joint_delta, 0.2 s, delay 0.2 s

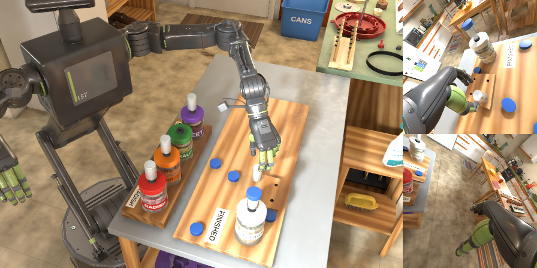R joints 53 83 -12 128 87 -98 39, 359 -351 281, 0 0 -100, 100 0 0, 96, tips 15 -12 123, 21 106 124, 4 106 125, -13 107 122, -28 104 102. L joints 96 51 -98 86 83 -51 18, 602 253 127, 1 0 -100, -94 35 -1, 50, tips 15 -14 124, 24 -79 125, 6 -79 125, -10 -40 66, -21 -39 60. Torso joints 375. Base. Camera 1112 -414 991, -56 48 -68, 65 76 0

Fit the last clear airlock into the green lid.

L467505496500479532502501t500501500i500500500m500499501r500499499l500500500 B500500500
